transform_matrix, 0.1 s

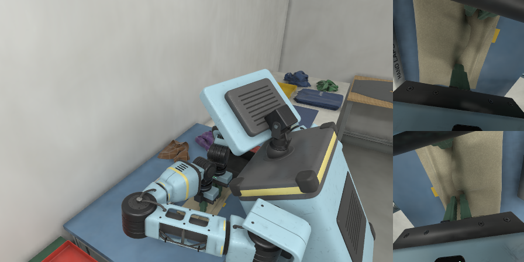R 360 -47 16, -1 1 -100, 100 0 -1, 9. L 363 61 16, -1 1 -100, -100 0 1, 0. Base. Camera -28 707 821, 47 -72 -50, -84 -54 -1
right matrix: 0.003 1.000 -0.009 0.360 1.000 -0.003 0.015 -0.047 0.015 -0.009 -1.000 0.016; gripper: 0.009
left matrix: -0.002 -1.000 -0.006 0.363 -1.000 0.002 0.010 0.061 -0.010 0.006 -1.000 0.016; gripper: 0.000
base: 0.000 0.000 0.000

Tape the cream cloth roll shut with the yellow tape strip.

right matrix: 0.003 1.000 -0.009 0.359 1.000 -0.003 0.015 -0.047 0.015 -0.009 -1.000 0.016; gripper: 0.010
left matrix: -0.002 -1.000 -0.004 0.363 -1.000 0.002 0.010 0.061 -0.010 0.004 -1.000 0.015
